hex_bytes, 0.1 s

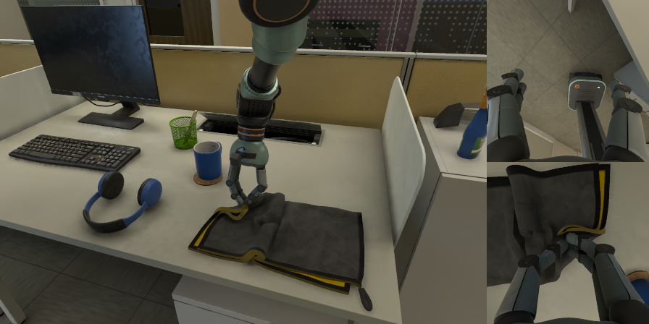R -10 452 582, -11 97 -21, -92 -2 38, 0, tips 0 -8 146, 12 5 147, -12 6 147. L -893 370 516, 0 100 0, 89 0 45, 126, tips 0 75 145, 12 -74 147, -12 -74 147. Camera 1272, -2 52 86, 100 3 0

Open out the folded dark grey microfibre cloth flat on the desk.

7778AA7A480D7B07D2FF8800800800800800800800800800800801800800800801000800800800800800800800800800
